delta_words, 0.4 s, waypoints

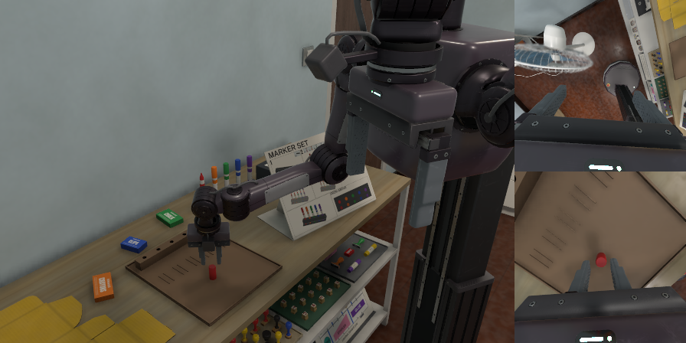R -138 774 1012, -1 99 17, 100 0 6, 33. L 136 231 427, 0 100 0, -34 0 94, 110. Base. Camera 1647, -1 44 90, 100 1 0

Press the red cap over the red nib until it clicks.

R right 2 down 37 away 1 tipaway 0 L right 0 tipaway 0 B500500500
